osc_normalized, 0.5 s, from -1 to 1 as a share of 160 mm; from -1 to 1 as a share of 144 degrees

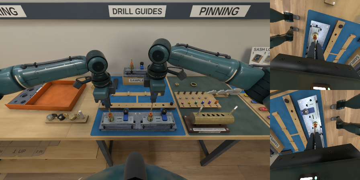R 448 -77 202, 1 -1 -100, -100 -1 -1, 5. L 445 121 167, 0 -1 -100, 100 1 0, 5. Base. Head 0 41. Camera 113 0 547, 75 0 -66, 0 -100 0

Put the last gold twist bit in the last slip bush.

[-0.009, 0.006, -0.133, 0.000, 0.003, 0.000, 1.00, 0.000, 0.000, 0.000, 0.000, 0.000, 0.000, 1.00, 0.000, 0.000, 0.000, 0.000, 0.000]
